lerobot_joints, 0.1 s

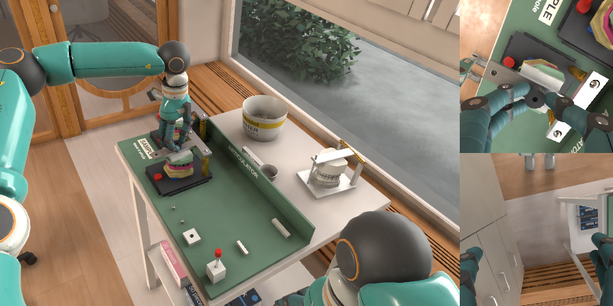R joints 123 51 -72 100 112 -97 -12, 436 -55 1081, 0 0 -100, 0 100 0, 126, tips 0 -75 146, 12 74 147, -12 74 147. L joints 81 106 -62 91 -74 89 41, 429 529 991, 0 0 -100, 84 54 0, 17, tips 0 18 145, 12 -16 146, -12 -16 146. Torso joints 437. Camera 238 -143 1553, 35 68 -65, 91 -40 7
{"right_j1.pos": 122.7, "right_j2.pos": 51.4, "right_j3.pos": -71.9, "right_j4.pos": 100.4, "right_j5.pos": 111.6, "right_j6.pos": -97.1, "right_j7.pos": -11.8, "right_grip.pos": 100, "right_thumb_x.pos": 0.0, "right_thumb_y.pos": -74.9, "right_thumb_z.pos": 145.6, "right_index_x.pos": 11.5, "right_index_y.pos": 73.6, "right_index_z.pos": 146.7, "right_middle_x.pos": -11.5, "right_middle_y.pos": 73.6, "right_middle_z.pos": 146.7, "left_j1.pos": 80.6, "left_j2.pos": 105.7, "left_j3.pos": -61.7, "left_j4.pos": 91.3, "left_j5.pos": -74.5, "left_j6.pos": 88.6, "left_j7.pos": 41.0, "left_grip.pos": 13, "left_thumb_x.pos": 0.0, "left_thumb_y.pos": 18.0, "left_thumb_z.pos": 144.7, "left_index_x.pos": 11.5, "left_index_y.pos": -15.6, "left_index_z.pos": 146.3, "left_middle_x.pos": -11.5, "left_middle_y.pos": -16.5, "left_middle_z.pos": 146.1, "t1.pos": 437.2}

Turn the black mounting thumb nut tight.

{"right_j1.pos": 122.7, "right_j2.pos": 51.4, "right_j3.pos": -71.9, "right_j4.pos": 100.3, "right_j5.pos": 111.6, "right_j6.pos": -97.1, "right_j7.pos": -11.8, "right_grip.pos": 100, "right_thumb_x.pos": 0.0, "right_thumb_y.pos": -74.9, "right_thumb_z.pos": 145.6, "right_index_x.pos": 11.5, "right_index_y.pos": 73.6, "right_index_z.pos": 146.8, "right_middle_x.pos": -11.5, "right_middle_y.pos": 73.6, "right_middle_z.pos": 146.8, "left_j1.pos": 79.2, "left_j2.pos": 105.4, "left_j3.pos": -60.2, "left_j4.pos": 91.2, "left_j5.pos": -74.6, "left_j6.pos": 88.8, "left_j7.pos": 11.1, "left_grip.pos": 2, "left_thumb_x.pos": 0.0, "left_thumb_y.pos": 8.2, "left_thumb_z.pos": 141.1, "left_index_x.pos": 11.5, "left_index_y.pos": -8.9, "left_index_z.pos": 143.7, "left_middle_x.pos": -11.5, "left_middle_y.pos": -10.1, "left_middle_z.pos": 143.4, "t1.pos": 437.2}
